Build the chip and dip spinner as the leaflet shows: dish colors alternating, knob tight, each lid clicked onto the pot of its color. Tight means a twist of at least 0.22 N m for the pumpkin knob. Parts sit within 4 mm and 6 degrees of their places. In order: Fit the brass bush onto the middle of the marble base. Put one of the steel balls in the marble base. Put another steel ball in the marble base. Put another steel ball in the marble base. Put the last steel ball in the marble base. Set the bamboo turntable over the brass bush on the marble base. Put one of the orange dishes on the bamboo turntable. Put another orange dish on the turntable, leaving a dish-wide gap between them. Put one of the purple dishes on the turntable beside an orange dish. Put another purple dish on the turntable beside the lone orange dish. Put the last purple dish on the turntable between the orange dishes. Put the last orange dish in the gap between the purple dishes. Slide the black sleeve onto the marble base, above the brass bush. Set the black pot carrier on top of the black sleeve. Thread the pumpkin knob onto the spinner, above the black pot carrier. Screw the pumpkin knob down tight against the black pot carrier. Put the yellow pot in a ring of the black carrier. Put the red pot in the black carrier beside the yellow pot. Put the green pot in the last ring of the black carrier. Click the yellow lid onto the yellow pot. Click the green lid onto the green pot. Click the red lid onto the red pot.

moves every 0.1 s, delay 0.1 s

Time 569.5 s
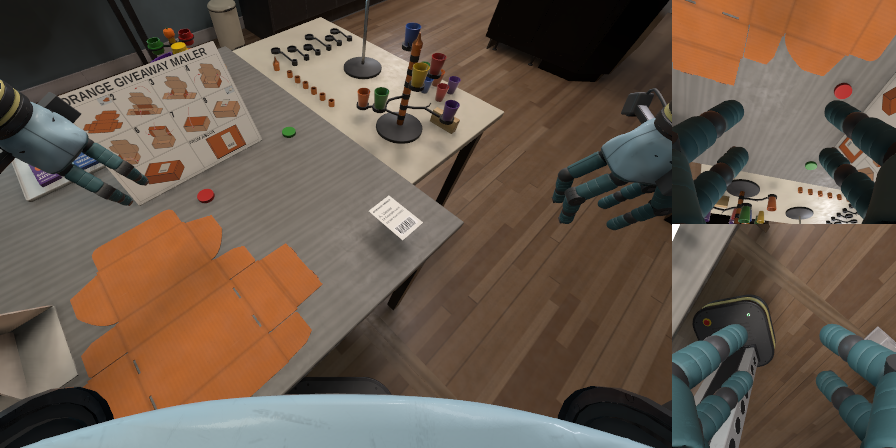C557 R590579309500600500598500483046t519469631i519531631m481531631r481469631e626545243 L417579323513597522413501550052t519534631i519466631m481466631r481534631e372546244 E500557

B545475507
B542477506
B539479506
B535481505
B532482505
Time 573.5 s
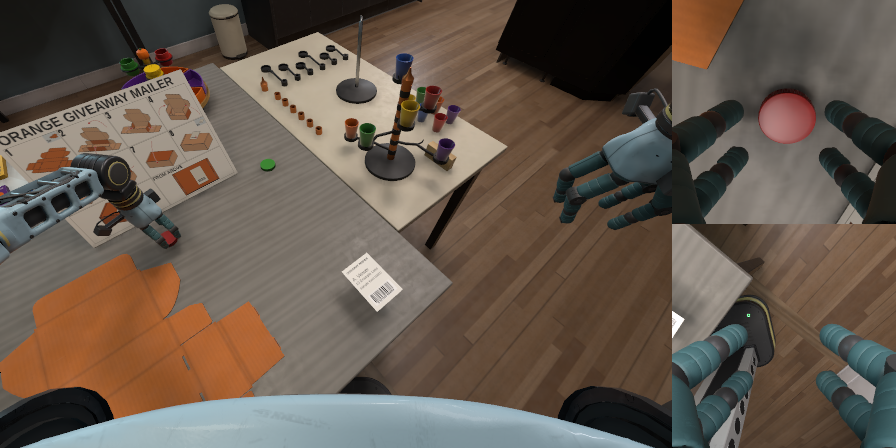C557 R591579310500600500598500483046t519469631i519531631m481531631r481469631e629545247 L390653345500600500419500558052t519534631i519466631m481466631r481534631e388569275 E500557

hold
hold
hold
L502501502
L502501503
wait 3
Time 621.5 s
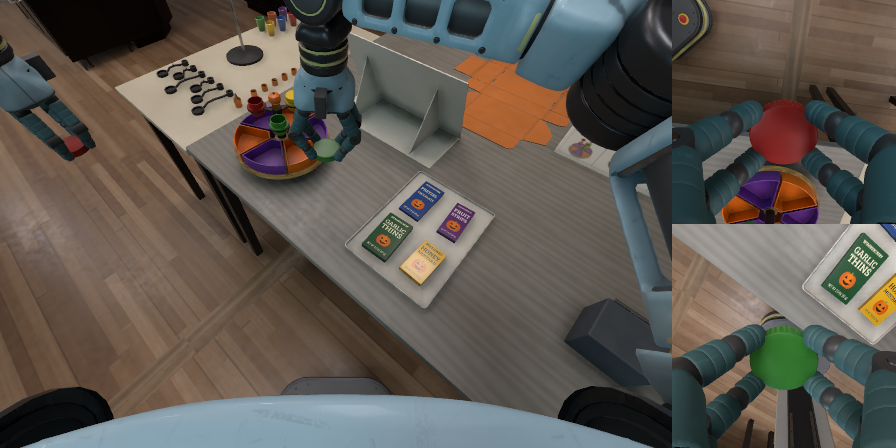C557 R497580342499600500600501491023t519481630i519520630m481521630r481479631e565528299 L389580344499600499419500558026t519521630i519479630m481479630r481520630e384548268 E500557

Ri507461476m506457470r506544469 Li507531485m507531485r507470485 B556532494
Ri507461476m506457470r506544469 Li507531485m507531485r507470485 B554531493
Ri507461476m506457470r506544469 Li507531485m507531485r507470485 B552530493
Ri507461476m506457470r506544469 Li507531485m507531484r507470485 B550529494
Ri507461476m506457470r506544469 Li507531485m507531484r507470485 B548528495
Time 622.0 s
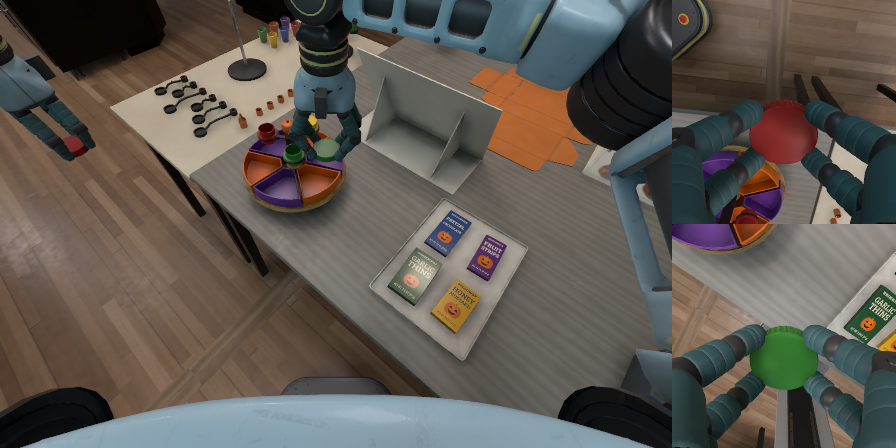C557 R497580342499600500600501491023t519481630i519520630m481521630r481479631e565528300 L389580344499600499419500558026t519521630i519479630m481479630r481520630e384548269 E500557

Ri507461476m506457470r506544469 Li507531485m507531485r507470485 B545526495
Ri507461476m506457470r506544469 Li507531485m507531485r507470485 B542524495
Ri507461476m506457470r506544469 Li507531485m507531485r507470485 B539522495
Ri507461476m506457470r506544469 Li507531485m507531485r507470485 B536521495
Ri507461476m506457470r506544469 Li507531485m507531485r507470485 B533519496
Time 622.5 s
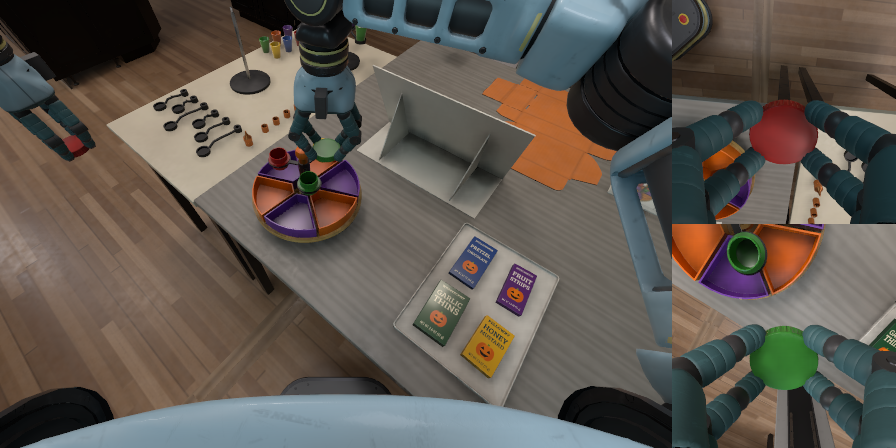C557 R497580341499600500600501491023t519481630i519520630m481521630r481479631e565528300 L389580344499600499419500558026t519521630i519479630m481479630r481520630e384548269 E500557

Ri507461476m506457470r506544469 Li507531485m507531485r507470485 B529517497
Ri507461476m506457470r506544469 Li507531485m507531485r507470485 B526514497
Ri507461476m506457470r506544469 Li507531485m507531485r507470485 B522512497
Ri507461476m506457470r506544469 Li507531485m507531485r507470485 B518511498
Ri507461476m506457470r506544469 Li507531485m507531485r507470485 B514509498
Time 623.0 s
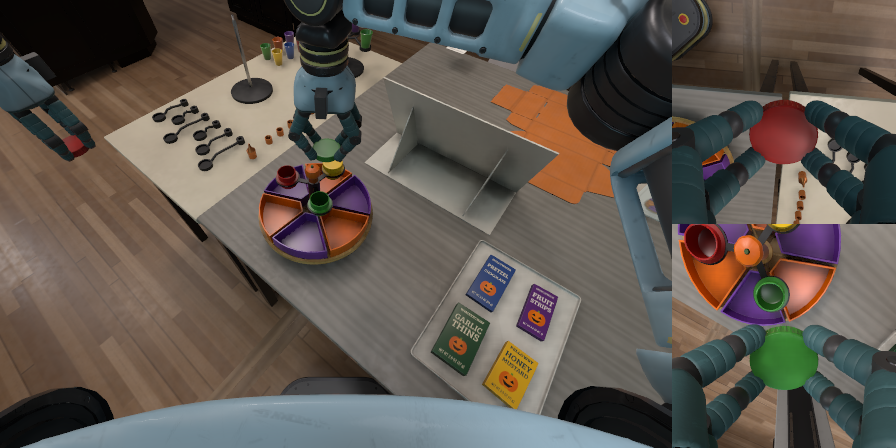C557 R497580341499600500600501491023t519481630i519520630m481521630r481479631e564528301 L389580344499600499419500558026t519521630i519479630m481479630r481520630e383548270 E500557

Ri507461476m506457470r506544469 Li507531485m507531485r507470485 B511506499
Ri507461476m506457470r506544469 Li507531485m507531485r507470485 B507503499
Ri507461476m506457470r506544469 Li507531485m507531485r507470485
Ri507461476m506457470r506544469 Li507531485m507531485r507470485
Ri507461477m506457470r506544469 Li507531485m507531485r507470485
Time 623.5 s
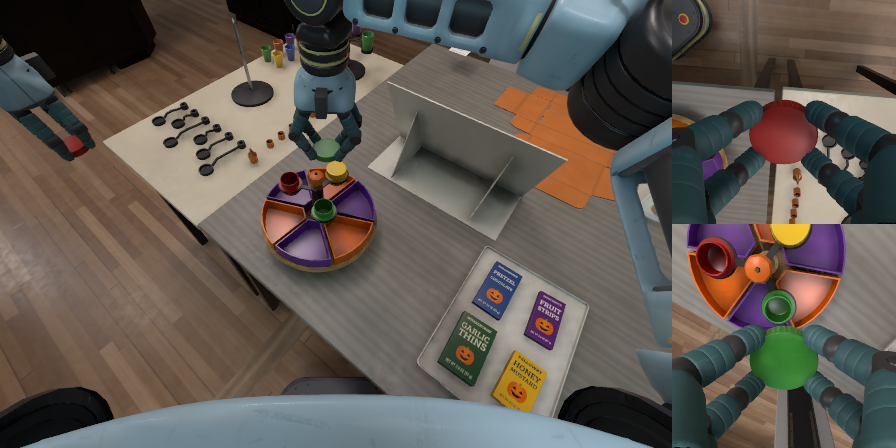C557 R497580341499600500600501491023t519481630i519520630m481521630r481479631e564528302 L389580344499600499419500558026t519521630i519479630m481479630r481520630e383548271 E500557

Ri507461477m506457470r506544469 Li507531485m507531485r507470485
Ri507461477m506457470r506544469 Li507531485m507531485r507470485
Ri507461476m506457470r506544469 Li507531485m507531485r507470485
Ri507461476m506457470r506544469 Li507531485m507531485r507470485
Ri507461477m506457470r506544469 Li507531485m507531485r507470485
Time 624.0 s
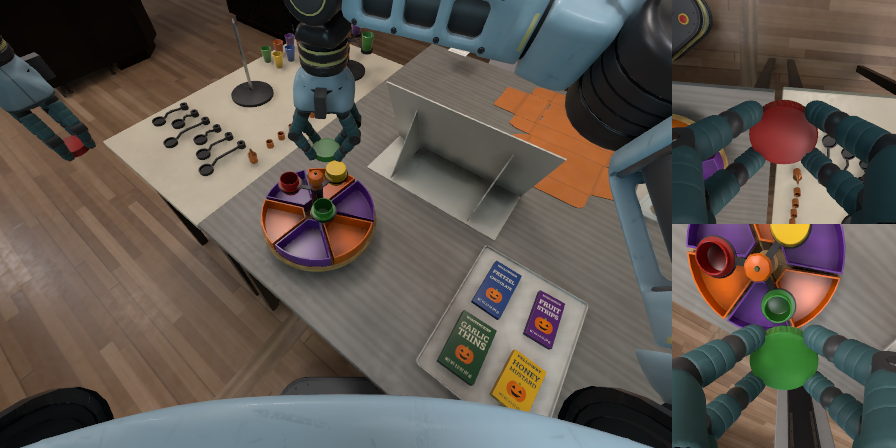C557 R497580342499600500600501491023t519481630i519520630m481521630r481479631e563528302 L389580344500600499419500558026t519521630i519479630m481479630r481520630e383548272 E500557

Ri507461477m506457470r506544469 Li507531485m507531485r507470485
Ri507461477m506457470r506544469 Li507531485m507531485r507470485
Ri507461477m506457470r506544469 Li507531485m507531485r507470485
Ri507461477m506457470r506544469 Li507531485m507531485r507470485
Ri507461477m506457470r506544469 Li507531485m507531485r507470485
Ri507461477m506457470r506544469 Li507531485m507531485r507470485
R501506498500499500500i507461477m506457470r506544469 Li507531485m507531485r507470485
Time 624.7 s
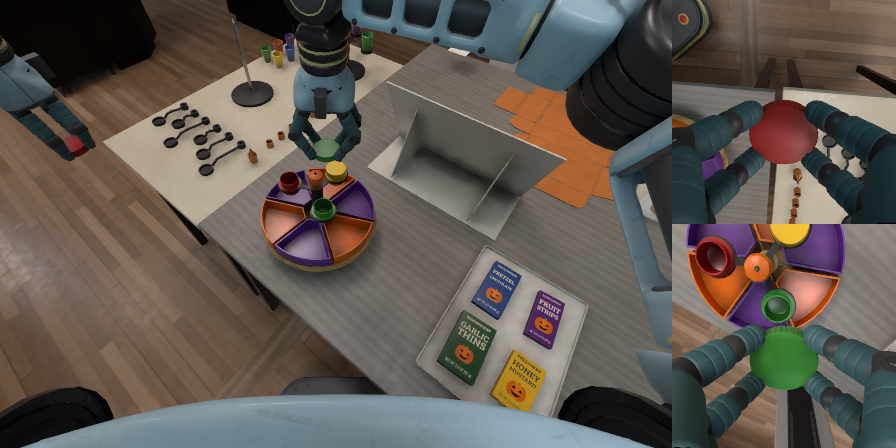C557 R497580342499600500600501491023t519481630i519520630m481521630r481479631e563528302 L389580344499600499419500558026t519521630i519479630m481479630r481520630e383548272 E500557

R499519497500496500500i507461477m506457470r506544469 Li507531485m507531485r507470485
R497536496499492500500i507461477m506457470r506544469 Li507531485m507531485r507470485
R495552495499489500500i507461477m506457470r506544469 Li507531485m507531485r507470485
R495562494499488500500i507461477m506457470r506544469 Li507531485m507531485r507470485
R495565494499488500500i507461477m506457470r506544469e492530506 Li507531485m507531485r507470485
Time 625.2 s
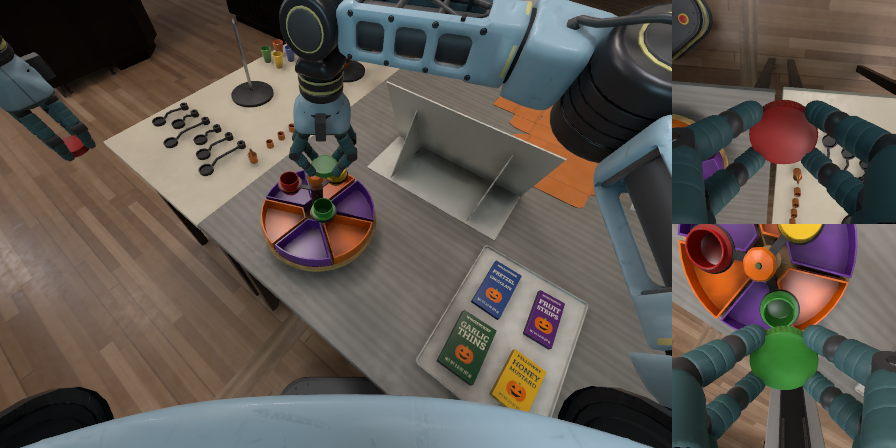C557 R495591341500600499600500499023t519481630i519520630m481521630r481479631e563532303 L389580344499600499419500558026t519521630i519479630m481479630r481520630e383548272 E500557

R496559494499490500500i507461477m506457470r506544469e492526504 Li507531485m507531485r507470485
R498549495500493500500i507461477m506457470r506544469 Li507531485m507531485r507470485
R500535497i507461477m506457470r506544469 Li507531485m507531485r507470485
Ri507461477m506457470r506544469 Li507531485m507531485r507470485
R501508499i507461477m506457470r506544469 Li507531485m507531485r507470485
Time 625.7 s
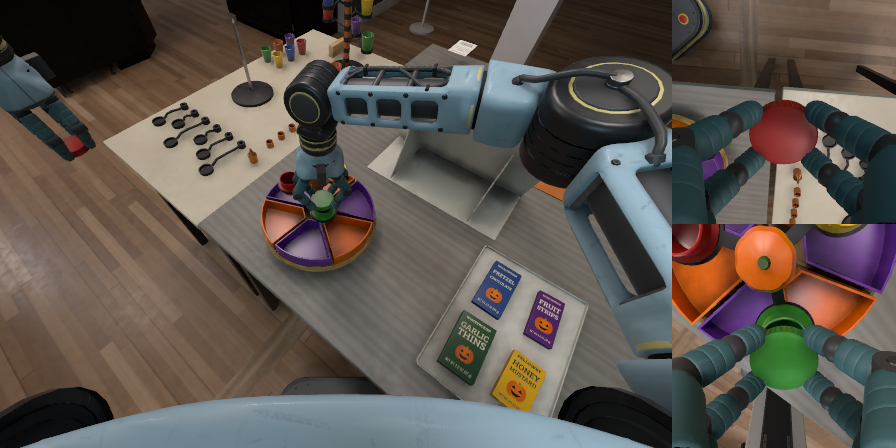C557 R494612339501600498599500510023t519481630i519520630m481521630r481479631e561542305 L389580344499600499419500558026t519521630i519479630m481479630r481520630e383548272 E500557

R501502499500500501500i507461477m506457470r506544469 Li507531485m507531485r507470485
Ri507461477m506457470r506544469 Li507531485m507531485r507470485
Ri507461477m506457470r506544469 Li507531485m507531485r507470485
R501499498501500501500i507461477m506457470r506544469 Li507531485m507531485r507470485
R502500497505500502500i507461477m506457470r506544469 Li507531485m507531485r507470485
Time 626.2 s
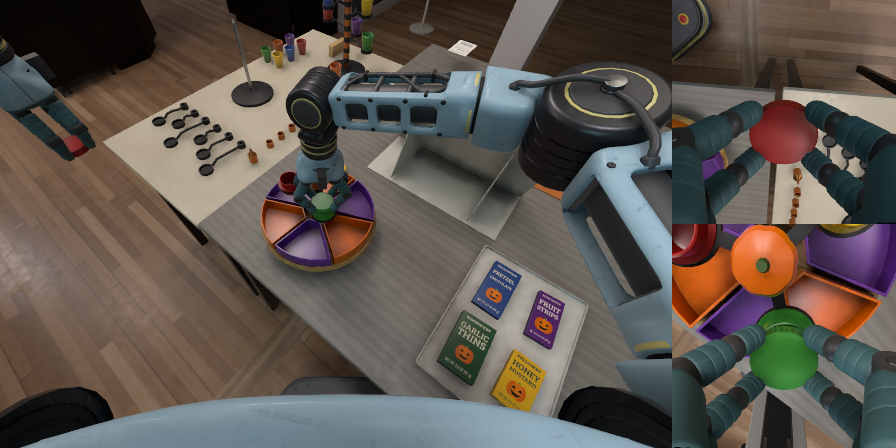C557 R494613340500600498599500510023t519481630i519520630m481521630r481479631e561543305 L389580344499600499419500558026t519521630i519479630m481479630r481520630e383548272 E500557

R503500496510500503500i507461477m506457470r506544469 Li507531485m507531485r507470485
R503501495514500505500i507461477m506457470r506544469 Li507531485m507531485r507470485
R503502494514500505500i507461477m506457470r506544469 Li507531485m507531485r507470485
R502503495511500505500i507461477m506457470r506544469 Li507531485m507531485r507470485
R501504497i507461477m506457470r506544469 Li507531485m507531485r507470485
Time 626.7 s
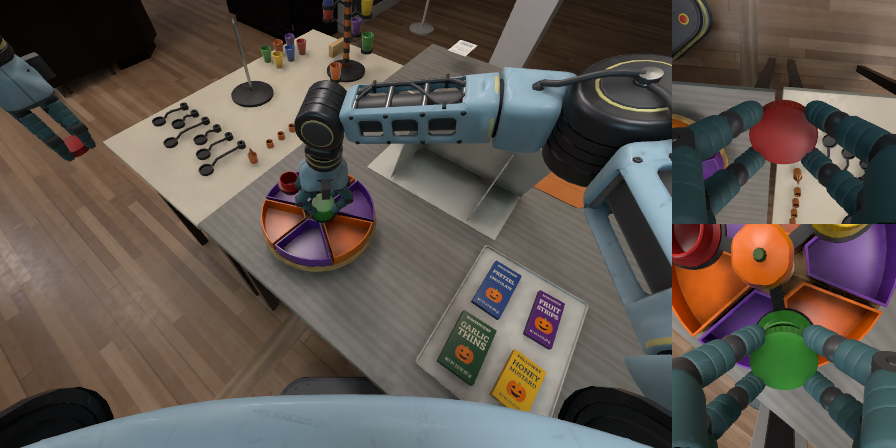C557 R494614339495599513599504511023t519481630i519520630m481521630r481479631e566542305 L389580344499600499419500558026t519521630i519479630m481479630r481520630e382548272 E500557

R501504499502500501500i507461477m506457470r506544469 Li507531485m507531485r507470485
R501503500i507461477m506457470r506544469 Li507531485m507531485r507470485
R501502501i507461477m506457470r506544469 Li507531485m507531485r507470485
R501501501i507461477m506457470r506544469 Li507531485m507531485r507470485
R501500501i507461477m506457470r506544469 Li507531485m507531485r507470485
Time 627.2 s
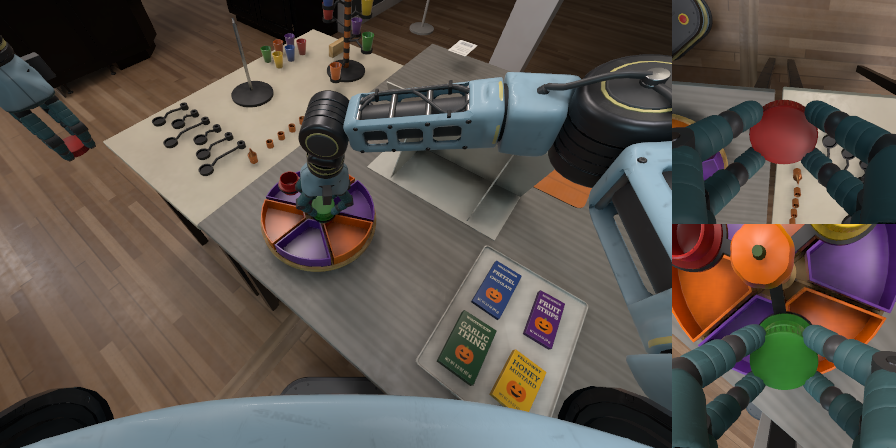C557 R494615339494599516599505511023t519481630i519520630m481521630r481479631e568542304 L389580344499600499419500558026t519521630i519479630m481479630r481520630e383548272 E500557

R500500501i507461477m506457470r506544469 Li507531485m507531485r507470485
R500500501496500499500i507461477m506457470r506544469 Li507531485m507531485r507470485
R500501501492500498500i507461477m506457470r506544469 Li507531485m507531485r507470485
R500502502488500497500i507461477m506457470r506544469 Li507531485m507531485r507470485
R500502501488500497500i507461477m506457470r506544469 Li507531485m507531485r507470485
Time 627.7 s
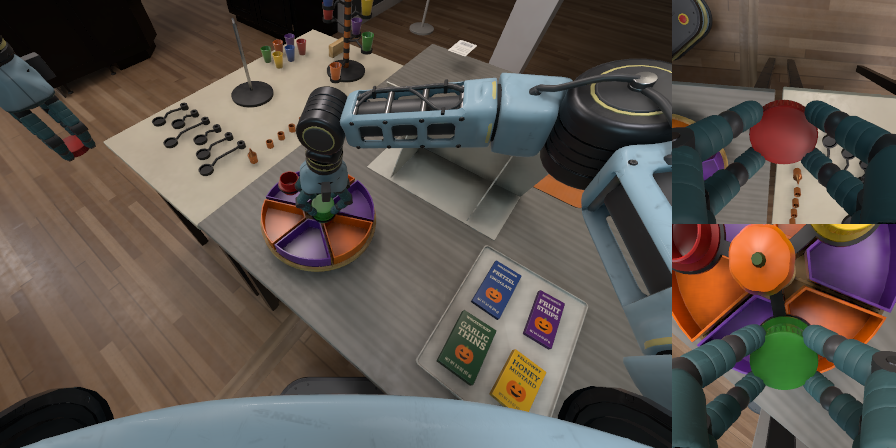C557 R494616340495599511599504511023t519481630i519520630m481521630r481479631e566543305 L389580344499600499419500558026t519521630i519479630m481479630r481520630e382548272 E500557

R500503500491500498500i507461477m506457470r506544469 Li507531485m507531485r507470485
R501504499i507461477m506457470r506544469 Li507531485m507531485r507470485
R502505498i507461477m506457470r506544469 Li507531485m507531485r507470485
R502506499i507461477m506457470r506544469 Li507531485m507531485r507470485
R502506499i507461477m506457470r506544469 Li507531485m507531485r507470485
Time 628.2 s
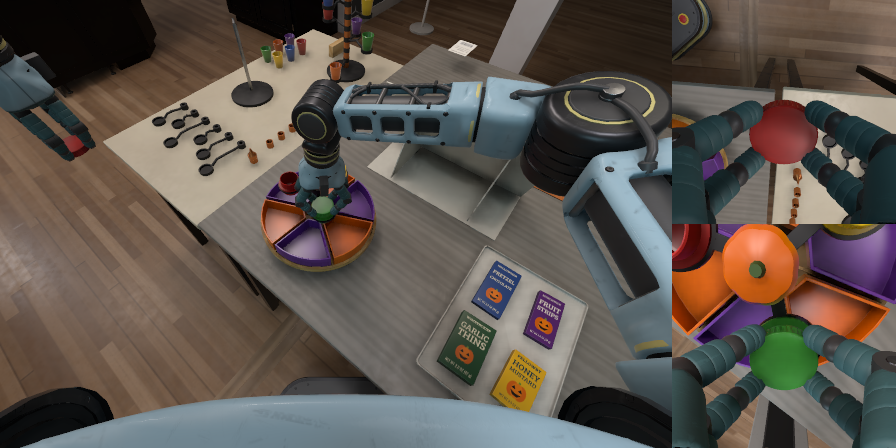C557 R494617340497600501599503510023t519481630i519520630m481521630r481479631e563545305 L389580344499600499419500558026t519521630i519479630m481479630r481520630e383548272 E500557

R502507499i507461477m506457470r506544469 Li507531485m507531485r507470485
R501500499i507461477m506457470r506544469 Li507531485m507531485r507470485
R501499499i507461477m506457470r506544469 Li507531485m507531485r507470485
Ri507461477m506457471r506544469 Li507531485m507531485r507470485
Ri507461477m506457471r506544469 Li507531485m507531485r507470485
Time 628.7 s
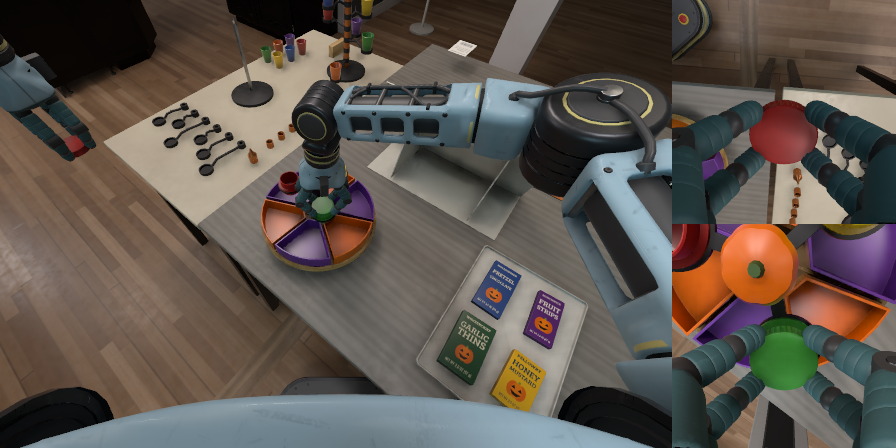C557 R494617340497600501599503510023t519481630i519520630m481521630r481479631e562546305 L389580344499600499419500558026t519521630i519479630m481479630r481520630e383548272 E500557

Ri507461477m506457470r506544468 Li507531485m507531485r507470485
Ri507461477m506457470r506544468 Li507531485m507531485r507470485
Rt499519493i504470486m504466482r504535481 Li507531485m507531485r507470485
Rt499506498i502491497m502489496r502511496 Li507531485m507531485r507470485
Rt500499500i500501500m500501500r500499500 Li507531485m507530485r507470485
Rt499497500i500503500m500503500r500497500 Li507531485m507530485r507470485
Rt499494500i500505500m500505500r500495500 Li507531485m507531485r507470485
Rt499489500i500510500m500510500r500491500 Li507531485m507531485r507470485
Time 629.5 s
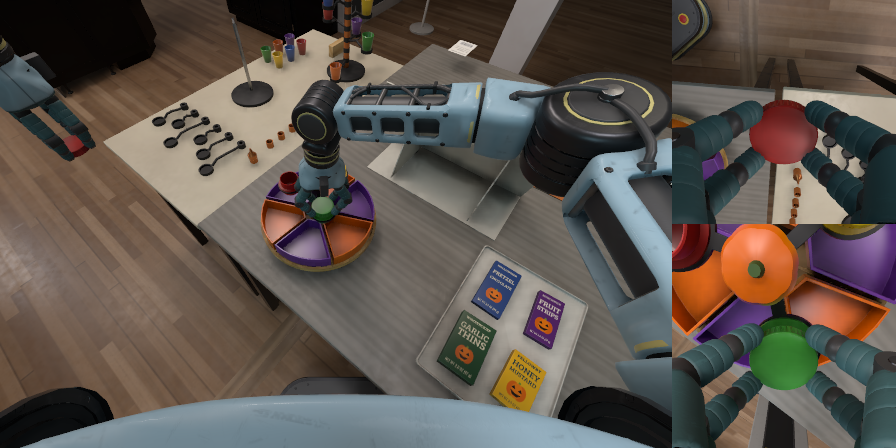C557 R494617340497600501599502510027t520479631i519522630m481524630r481476631e563546305 L389580344499600499419500558026t519521630i519479630m481479630r481520630e383548272 E500557

Rt499488500i500511501m500511501r500491500 Li507531485m507530485r507470485
Rt500493500i500506501m500505501r500495500 Li507531485m507530485r507470485
Rt500499501m500500501 Li507531485m507530485r507470485
Rr500501500 Li507531485m507530485r507470485
R501496499 L505500499500501500500i507531485m507530485r507470485
R501484499t500501500 L518504502500505500500i507531485m507530485r507470485
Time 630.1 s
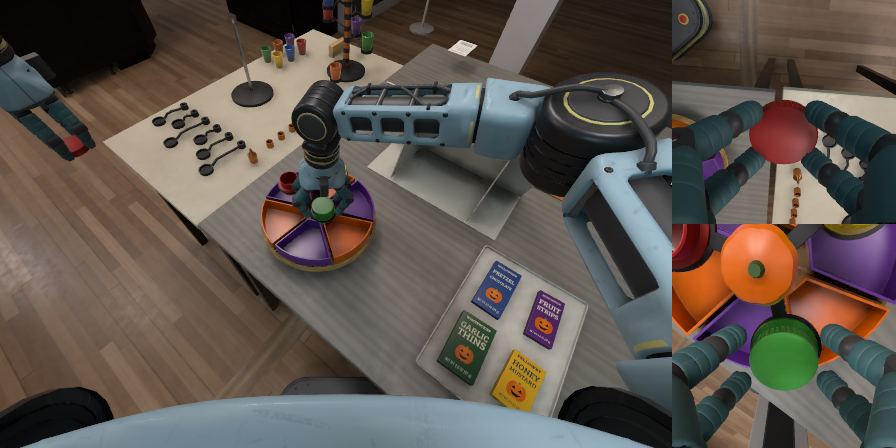C557 R494617340497600501599503510047t519469631i519532631m481531631r481468631e563546305 L389580344499600499419500558026t519521630i519479630m481479630r481520630e383548272 E500557

R505471498 L535510505500510500500i507531485m507530485r507470485
R517461494 L555516509500515500500i507531485m507530485r507470485
R533459489 L569520511501519500500i507531485m507530485r507470485
R551464484e551479489 L578523512501521499500i507531485m507530485r507470485
R565471479e561481483 L581524513501523499500t498478490i507533483m507532483r507468483
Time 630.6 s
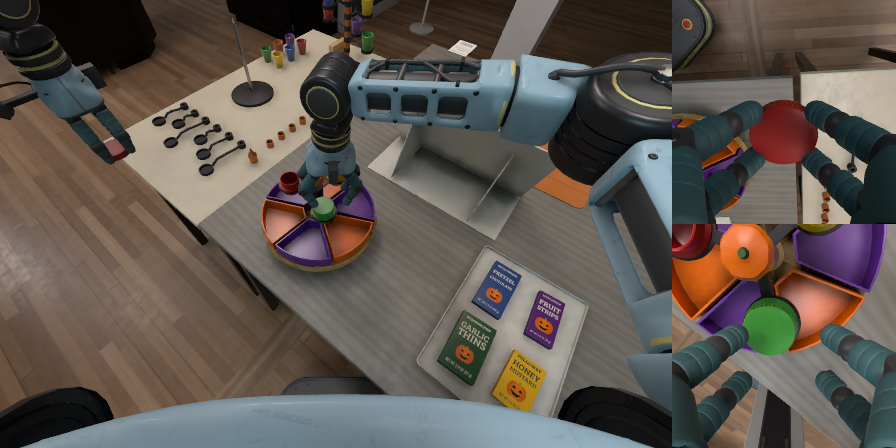C557 R500606338497600502599503510046t519469631i519531631m481531631r481469631e568541304 L406585347499600499429500571026t519521630i519479630m481479630r481520630e385550276 E500557

R573476477 L583525513500523499500t498475489i507536480m507536480r507464480
R576478475 L583525513500524499500t498473486i506540476m506540476r506461476
R576479474 L583525513500524499500t498472485i506541474m506541474r506460474e539509535
R576479474 L583525513501524499500t498472486i506541474m506541474r506460474e543508534
R577479474 L582525513501523499500i506541474m506541474r506460474e548508533
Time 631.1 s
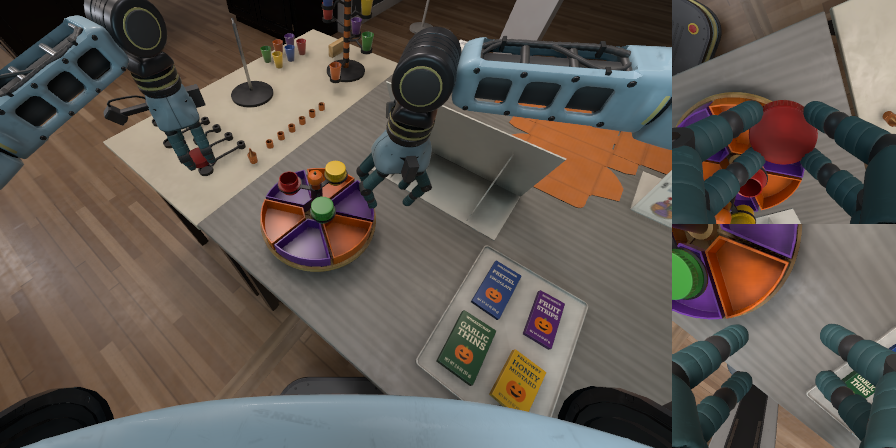C557 R527596330496600502599503510046t519469631i519531631m481531631r481469631e594535294 L438595353499600499455501590025t519520630i519479630m481479630r481520630e396555288 E500557

R577479475 L582525513501523499500i506541474m506541474r506460475e553508531
R577480475 L580525513501522499500i506541474m506541474r506460475
R576480475 L572526512501521499500i506541474m506541474r506460475
R575480474 L553529508501515499500i506541474m506541474r506460475
R574479474 L531530504501509499500i506541474m506541474r506460475
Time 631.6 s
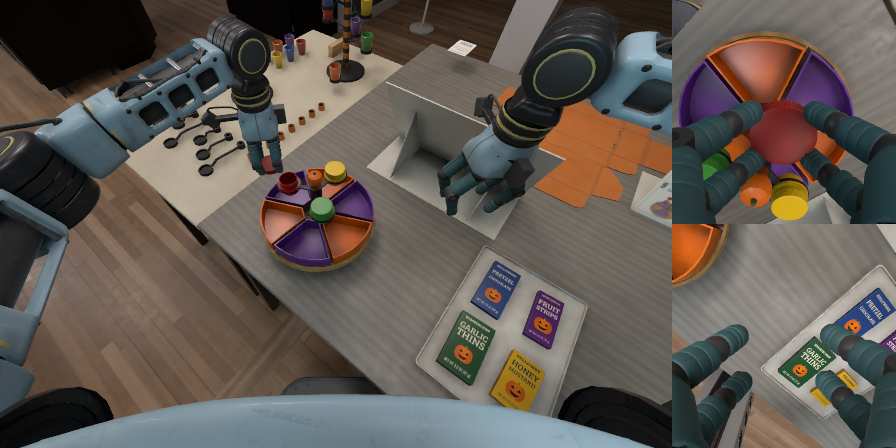C557 R557588320496600502599503510046t519469631i519531631m481531631r481469631e616537273 L468606358500600499484501599025t519520630i519479630m481479630r481519630e416558300 E500557

R571480475 L513523501i506541474m506541474r506460475
R566481477 Li506541474m506541474r506460475
R556484481 Li506541474m506541474r506460475
R544488485 Lt498478490i507535481m507535481r507467482
R528493490 Lt498481493i507531485m507531485r507471486
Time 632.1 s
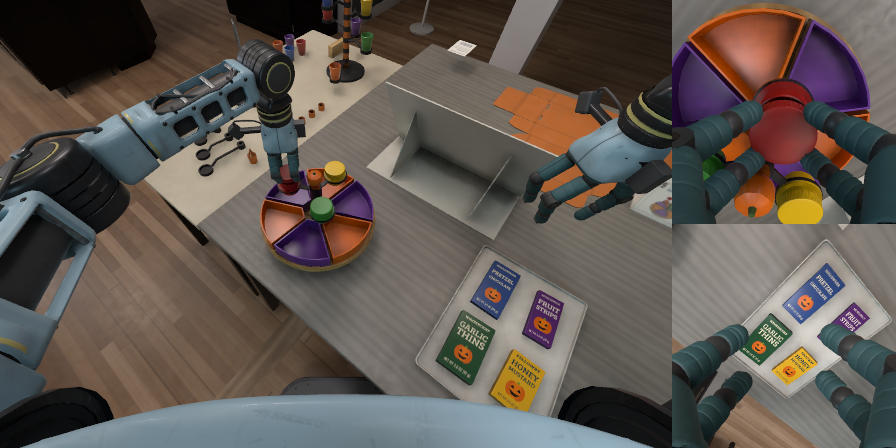C557 R583581312496600502599504510046t519469631i519531631m481531631r481469631e626543250 L474613360501600499490501599025t519520630i519479630m481479630r481519630e423561302 E500557

Li507531485m507531485r507471486
Li507531485m507531485r507471486
Lt498480492i507531485m507531485r507471486
Li507531485m507531485r507471486
Li507531485m507531485r507471486
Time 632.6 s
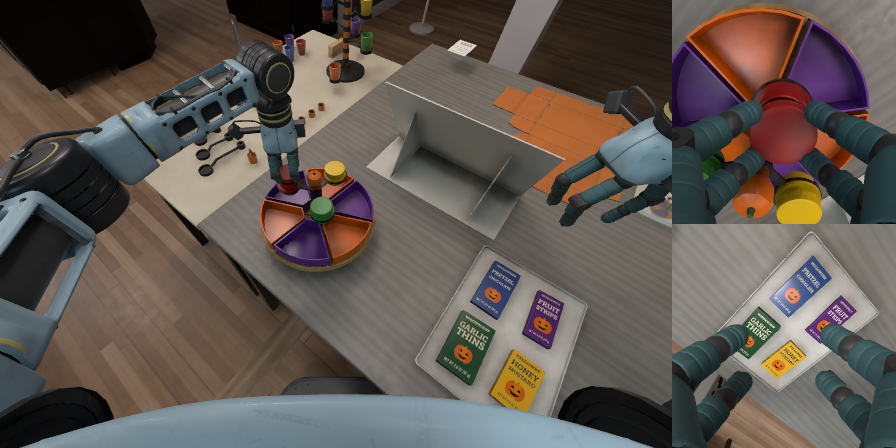C557 R589580310497600501599503510046t519469631i519531631m481531631r481469631e627545245 L474613360501600500490500599026t519521630i519479630m481479630r481520630e423561302 E500557

Li507531485m507531485r507471486
Li507531485m507531485r507471486
R498498499 L498499498i507531485m507531485r507471486
R497498499 L497499497i507531485m507531485r507471486
Li507531485m507531485r507471486
Li507531485m507531485r507471486
Li507531485m507531485r507471486
R499499499 Li507531485m507531485r507471486
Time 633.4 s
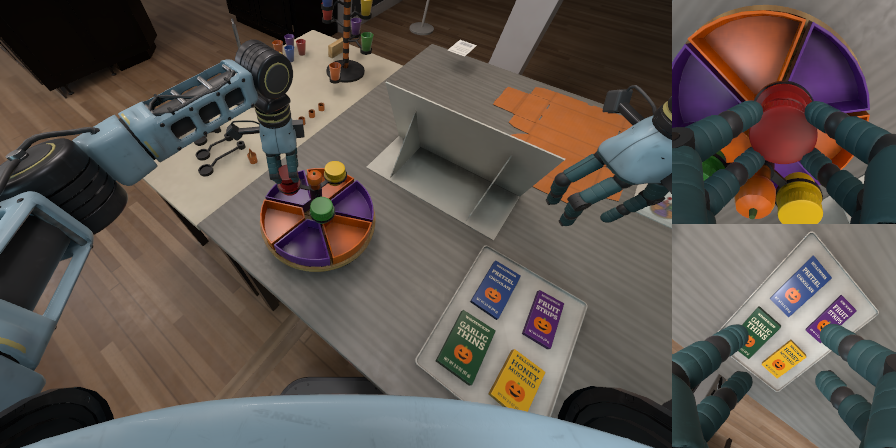C557 R588579310497600501599503510046t519469631i519531631m481531631r481469631e627545246 L473613359501600500490500599026t518521630i519479630m481479630r481520630e422561302 E500557

Li507531485m507531485r507471486
L499499499500501499500i507531485m507531485r507471486
L497500500499500496500i507531485m507531485r507471486
L495501500498500493500i507531485m507531485r507471486
L494503501497500490500i507531485m507531485r507471486
L494503501497500490500i507531485m507531485r507471486
L495505500497500492500i507531485m507531485r507471486
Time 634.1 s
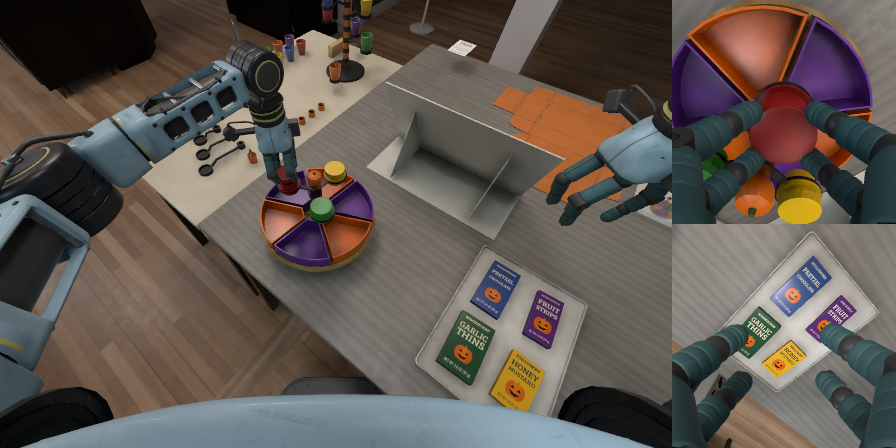C557 R588579310497600501599503510046t519469631i519531631m481531631r481469631e627545246 L473613360508600497490503599026t518521630i519479630m481479630r481520630e420562301 E500557

L497505499i507531485m507531485r507471486
L499504499i507531485m507531485r507471486
L501503498i507531485m507531485r507471486
Li507531485m507531485r507471486
L502501498i507531485m507531485r507471486
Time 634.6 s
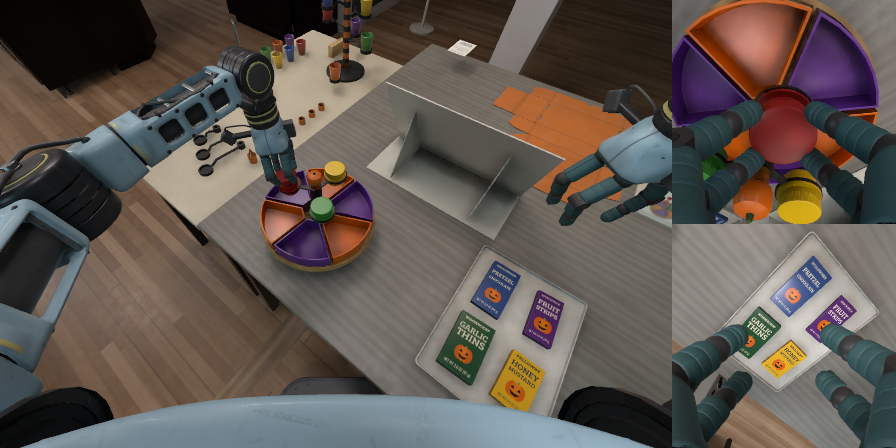C557 R588579310497600501599503510046t519469631i519531631m481531631r481469631e627545246 L472615360513599495490506599026t518521630i519479630m481479630r481520630e419564300 E500557

Li507531485m507531485r507471486
L502500498500500501500i507531485m507531485r507471486
L501500498501500505500i507531485m507531485r507471486
L502501498503500509500i507531485m507531485r507471486
L502502498504500512500i507531485m507531485r507471486
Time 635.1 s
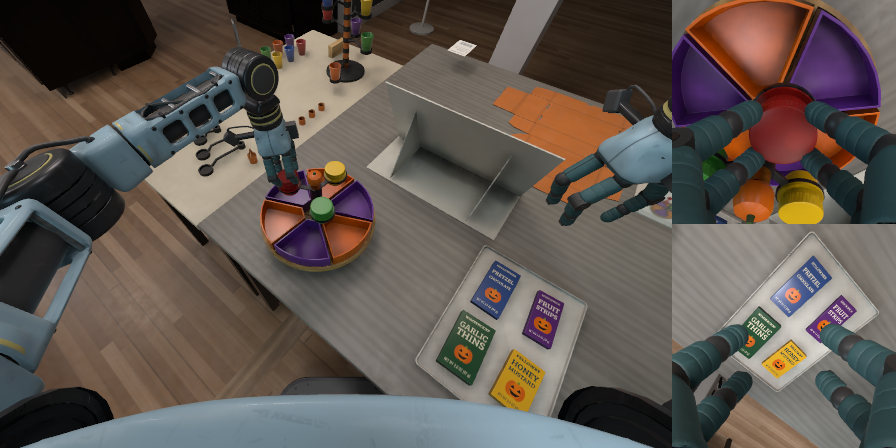C557 R588579310497600501599503510046t519469631i519531631m481531631r481469631e627545246 L473615359511599496490506599026t518521630i519479630m481479630r481520630e420564301 E500557

L502503498504500512500i507531485m507531485r507471486
L500503499i507531485m507531485r507471486
L499504499501500505500i507531485m507531485r507471486
L498505499i507531485m506531485r507471486
L499506499i506531485m506531485r507471486
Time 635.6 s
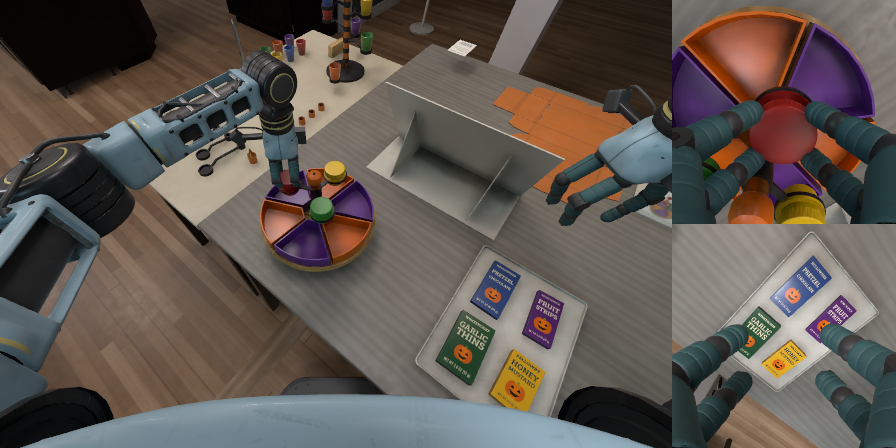C557 R588579310497600501599503510046t519469631i519531631m481531631r481469631e627545246 L473617359498600499490501599026t518521630i519479630m481479630r481520630e423563302 E500557

L499506498i506531485m506531485r506471486
Lt499477490i506535482m506535482r506467483
L499500499t499472487i506540476m506540476r506462477
Lt499471486i505542474m505541474r505460475
Li505541474m505541474r505460475
